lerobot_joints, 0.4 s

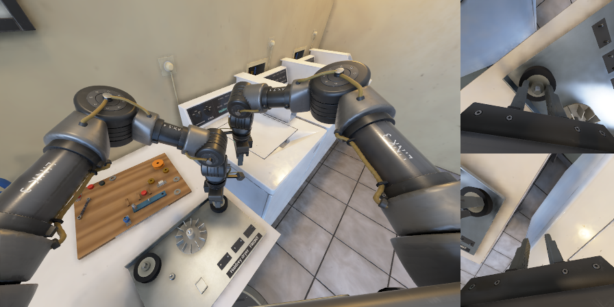R joints 104 5 -116 75 -70 19 69, 594 -90 128, 0 0 -100, 100 1 0, 31. L joints 98 -1 -115 100 -63 4 -86, 450 12 53, 0 0 -100, -99 11 0, 33. Torso joints 773. Base. Camera 132 -7 613, 72 -6 -69, -9 -100 0
{"right_j1.pos": 103.6, "right_j2.pos": 5.3, "right_j3.pos": -115.6, "right_j4.pos": 74.7, "right_j5.pos": -69.8, "right_j6.pos": 19.2, "right_j7.pos": 69.2, "right_grip.pos": 28, "left_j1.pos": 98.4, "left_j2.pos": -1.3, "left_j3.pos": -115.3, "left_j4.pos": 100.3, "left_j5.pos": -63.5, "left_j6.pos": 3.9, "left_j7.pos": -85.8, "left_grip.pos": 30, "t1.pos": 773.0, "forward.pos": 0.0, "left.pos": 0.0, "turn_left.pos": 0.0}

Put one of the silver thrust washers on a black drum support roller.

{"right_j1.pos": 103.6, "right_j2.pos": 5.1, "right_j3.pos": -115.6, "right_j4.pos": 74.6, "right_j5.pos": -69.8, "right_j6.pos": 19.3, "right_j7.pos": 69.2, "right_grip.pos": 28, "left_j1.pos": 102.4, "left_j2.pos": 2.0, "left_j3.pos": -113.3, "left_j4.pos": 103.1, "left_j5.pos": -65.0, "left_j6.pos": 7.1, "left_j7.pos": -86.4, "left_grip.pos": 42, "t1.pos": 773.0, "forward.pos": 0.0, "left.pos": 0.0, "turn_left.pos": 0.0}
